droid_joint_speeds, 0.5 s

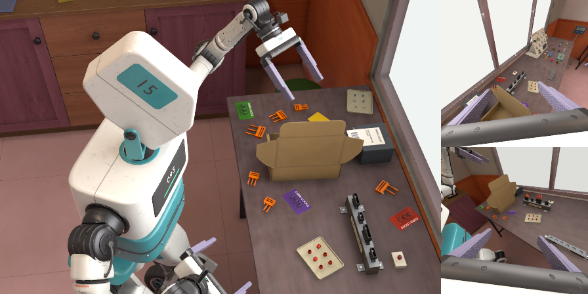R joints 27 51 1 134 -75 87 7, 350 -132 1037, 18 79 -59, 83 -44 -34, 128. L joints -13 74 68 115 -73 93 3, 388 414 1164, 70 -38 -60, -39 -91 13, 128. Torso joints 313. Base. Camera 597 -826 2339, -23 61 -76, 94 34 -1

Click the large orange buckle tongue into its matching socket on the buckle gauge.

[0.00, 0.00, 0.00, 0.00, 0.00, 0.00, 0.00, 0.00, 0.00, 0.00, 0.00, 0.00, 0.00, 0.00, 0.00, 0.00, 0.000, 0.000, 0.000, 0.529]
